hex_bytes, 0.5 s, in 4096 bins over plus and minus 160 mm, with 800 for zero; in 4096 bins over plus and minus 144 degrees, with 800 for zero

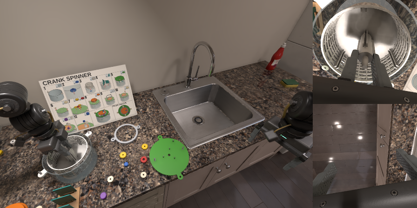R 377 461 251, 0 100 0, -54 0 84, 110. L -366 557 312, 13 99 3, -21 0 98, 25. Base. Camera 675, 0 69 72, 100 0 0

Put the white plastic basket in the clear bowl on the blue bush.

80080080080080080000076F7F58578028657FEFFF800800800
